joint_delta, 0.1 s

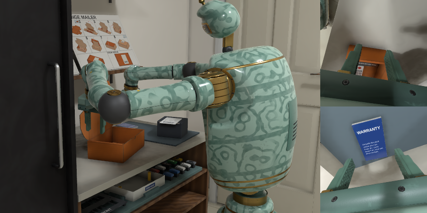R joints 96 34 -88 51 106 -91 63, 694 -348 80, 20 -7 -98, 30 95 -1, 76. L joints 92 54 -71 108 122 -109 3, 519 230 161, 12 -18 -98, 99 10 11, 44. Torso joints 238. Base. Camera -242 1448 544, 38 -90 -21, -92 -39 1

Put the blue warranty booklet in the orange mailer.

R473477506448481535460500 B500500500
